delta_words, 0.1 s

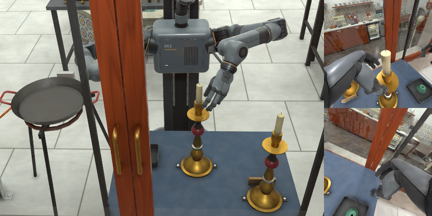R -165 1049 1239, 26 97 -4, -10 -1 -99, 40, tips 17 18 124, 26 75 125, 6 75 125, -13 41 67. L 148 947 1257, -47 88 5, 10 0 100, 69, tips 17 -4 123, 27 -89 124, 6 -89 125, -13 -40 66. Base. Camera 1314, -2 61 79, 100 3 0

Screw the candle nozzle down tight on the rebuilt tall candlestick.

R right 2 tipaway 0t500499500i500501500m500501500r500500499 L right 42 up 5 away 7 tipaway 0 close 1t500501500i500500500m500500500r500500500 B500500500
